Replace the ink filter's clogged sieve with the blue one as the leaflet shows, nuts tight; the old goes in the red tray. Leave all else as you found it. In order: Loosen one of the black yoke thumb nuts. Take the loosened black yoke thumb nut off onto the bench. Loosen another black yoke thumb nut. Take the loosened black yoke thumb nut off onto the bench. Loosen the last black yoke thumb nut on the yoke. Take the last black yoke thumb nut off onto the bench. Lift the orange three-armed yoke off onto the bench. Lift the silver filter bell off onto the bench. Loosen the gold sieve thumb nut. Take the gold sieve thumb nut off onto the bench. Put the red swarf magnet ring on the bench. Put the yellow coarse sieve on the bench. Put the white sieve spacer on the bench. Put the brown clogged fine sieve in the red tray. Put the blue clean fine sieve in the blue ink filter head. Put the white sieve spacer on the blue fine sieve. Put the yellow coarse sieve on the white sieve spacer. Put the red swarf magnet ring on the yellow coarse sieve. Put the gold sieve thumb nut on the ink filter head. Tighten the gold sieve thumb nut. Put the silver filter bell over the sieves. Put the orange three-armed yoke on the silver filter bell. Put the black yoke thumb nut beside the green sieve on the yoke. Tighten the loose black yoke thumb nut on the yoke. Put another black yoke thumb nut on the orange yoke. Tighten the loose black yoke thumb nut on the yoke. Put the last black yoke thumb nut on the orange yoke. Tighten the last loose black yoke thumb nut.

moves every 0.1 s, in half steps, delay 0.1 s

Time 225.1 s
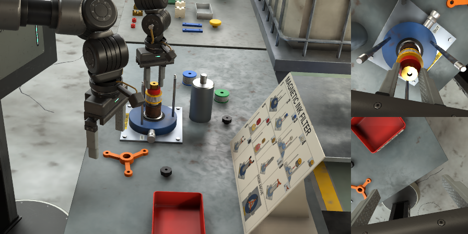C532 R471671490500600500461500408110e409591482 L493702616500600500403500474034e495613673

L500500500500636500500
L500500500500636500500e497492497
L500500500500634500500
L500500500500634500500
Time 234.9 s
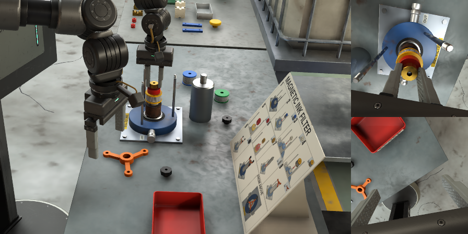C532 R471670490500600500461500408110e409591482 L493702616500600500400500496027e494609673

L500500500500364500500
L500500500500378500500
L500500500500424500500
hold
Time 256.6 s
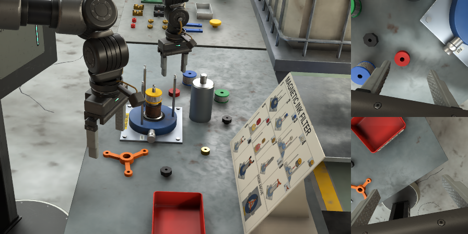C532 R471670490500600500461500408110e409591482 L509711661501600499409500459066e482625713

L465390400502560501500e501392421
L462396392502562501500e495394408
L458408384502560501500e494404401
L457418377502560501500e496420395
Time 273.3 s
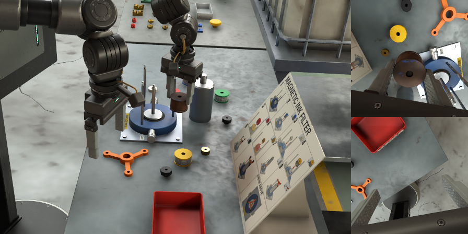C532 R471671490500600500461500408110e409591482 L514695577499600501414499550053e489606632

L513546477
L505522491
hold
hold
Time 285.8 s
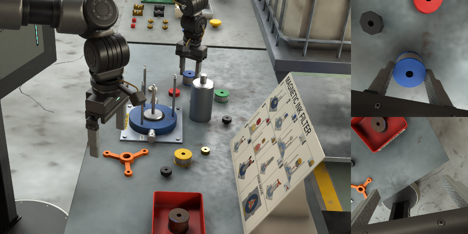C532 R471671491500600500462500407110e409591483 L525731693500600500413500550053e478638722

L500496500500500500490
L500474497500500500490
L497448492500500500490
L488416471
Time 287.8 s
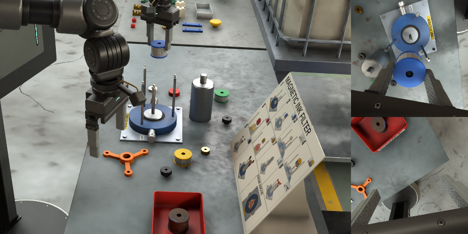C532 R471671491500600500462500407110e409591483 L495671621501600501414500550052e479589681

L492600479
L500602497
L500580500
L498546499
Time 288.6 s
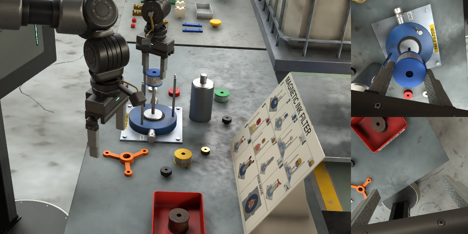C532 R471670491500600500462500407110e409591482 L493692616500600500414500550052e489601673

hold
L500514500
L500532503
L500562503
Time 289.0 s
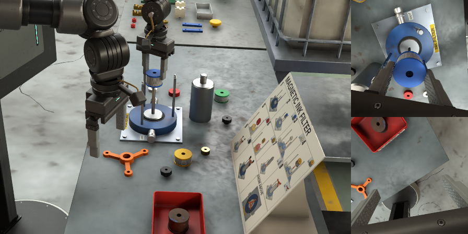C532 R471670491500600500462500407110e409591482 L493694616500600500414500550052e489601673

L502586501
L500600500
L500600500
L499584502
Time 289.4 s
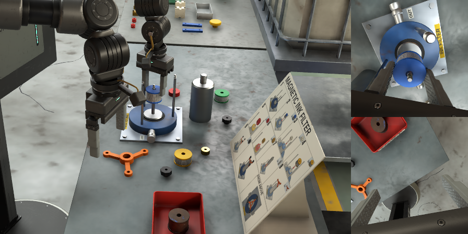C532 R471671491500600500462500407110e409591482 L493710616500600500414500550052e494611671

L500562500
L500534500
hold
hold
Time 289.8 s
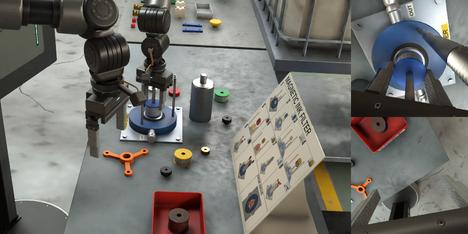C532 R471670491500600500462500407110e409591482 L493721616500600500414500550052e498621669

L500500500500500500516
hold
hold
hold
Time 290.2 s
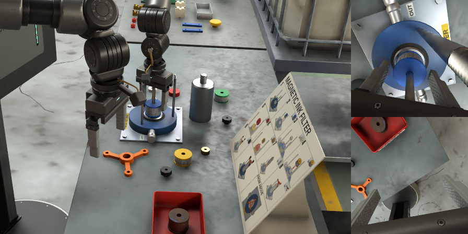C532 R471671491500600500462500407110e409591482 L493721616500600500414500550068e498621669

L499494502
L499474502e493476505
L500444500e485454511
L500404500e473430519
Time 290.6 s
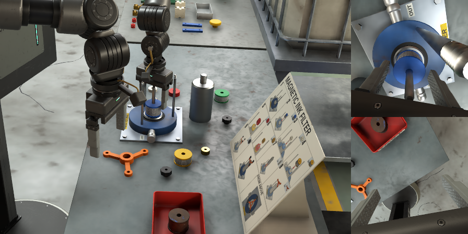C532 R471671491500600500462500407110e409591482 L493718616500600500413500550068e497620669

L498374499e463416526
L498354499e454408529
L499356504500500500478e451412529
L499380526e453432544
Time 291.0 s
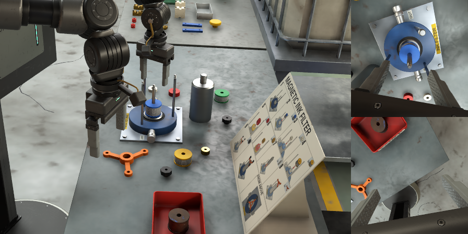C532 R471671491500600500462500408110e409591482 L493694616500600500414501550068e491605673

L499416555e457456564
L498468597
L497510625
L495548636
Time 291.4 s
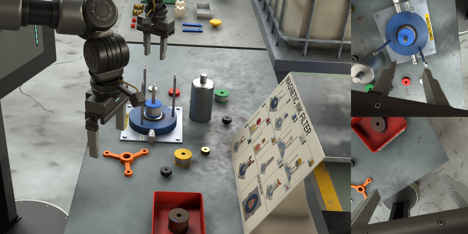C532 R471671490500600500462500408110e409591482 L493681628501600500414501550046e483595685

L496568632e478564619
L495584621e479574606
L495592612e476582596
L494606604e476590588
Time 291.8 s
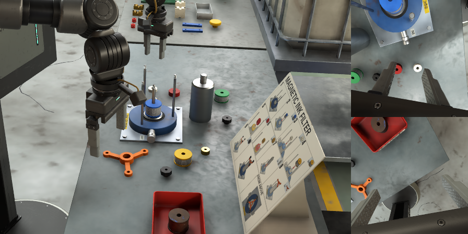C532 R471670491500600500462500407110e409591482 L492694653500600499414501550046e478607708

L498614594
L498624578
L498624560
L498608536e498572520
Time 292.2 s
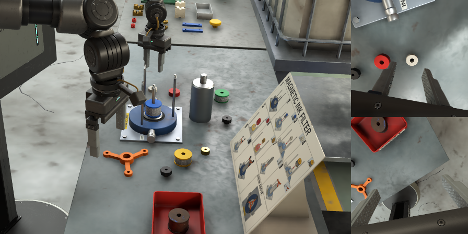C532 R471670491500600500462500407110e409591482 L491716670500600499414500550046e474625723

L500582518e503556508
L500544506e503536503
L500516500e502514501
L501502498
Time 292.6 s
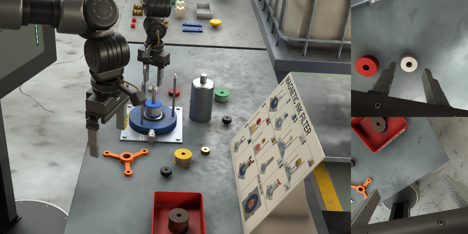C532 R471671491500600500462500407110e409591482 L491730674500600500414500550046e474636726

L501498498500500500500
L500500500
L500508500
L500522500
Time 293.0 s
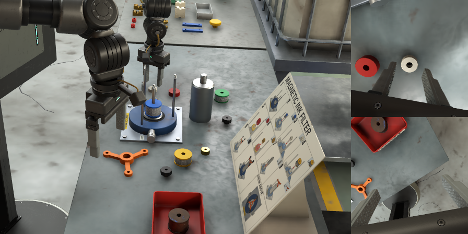C532 R471671491500600500462500407110e409591482 L491731674500600500414500550046e474637726

L498534499e507524495
L500538497e508528494
L501530498
L500514500
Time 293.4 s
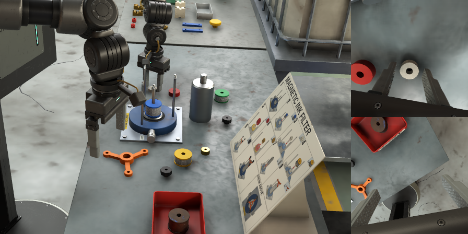C532 R471671491500600500462500408110e409591482 L491737673500600500414500550046e475640725

L500504500500500500460
L500500500500500500460
L500500500500500500460
L500500500500500500460
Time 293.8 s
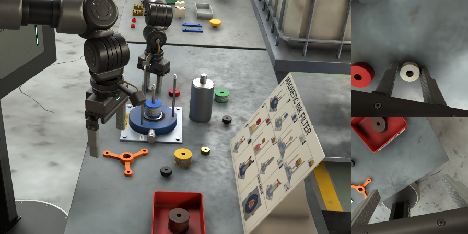C532 R471670491500600500462500408110e409591483 L491738673500600500414500550033e476641725

hold
hold
L500486500
L498464499
L501432490
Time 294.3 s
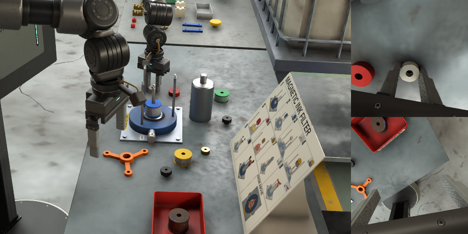C532 R471671491500600500462500407110e409591483 L491736673500600500414500550032e475641725

L500402476
L502382459e510438480
L502376443e519414461
L501380429e523394440
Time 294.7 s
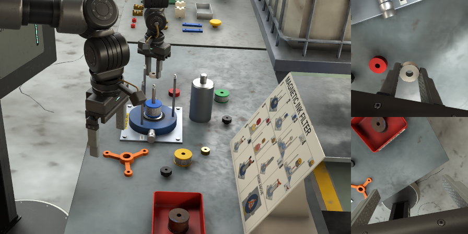C532 R471670491500600500462500408110e409591483 L491718668500600500414501550032e475634725

L502384419e521386428
L503390412e518392422
L502398406e514406417
L503406399e508406409
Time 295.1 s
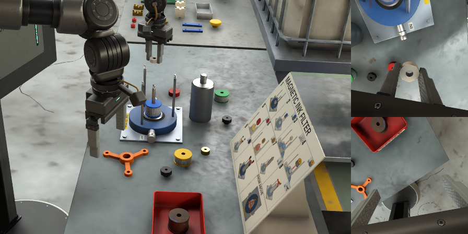C532 R471670491500600500462500408110e409591483 L492696653500600500414500550032e479614712

L503412394e501406402
L504420386e500418397
L502434379e506440393
L503466388e515466398
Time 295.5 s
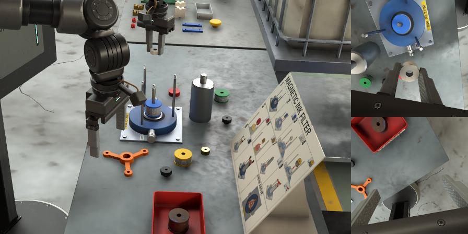C532 R471671491500600500462500407110e409591483 L493680632500600501414499550032e480596693

L504506408e521492412
L503554442e532522440
L502594473e546558466
L500606494
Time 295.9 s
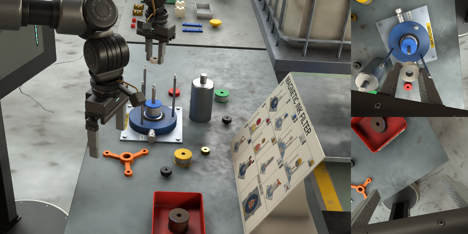C532 R471671490500600500462500407110e409591483 L493682616500600501414499550032e484593676

L499594502
L500560503
L499530502
hold
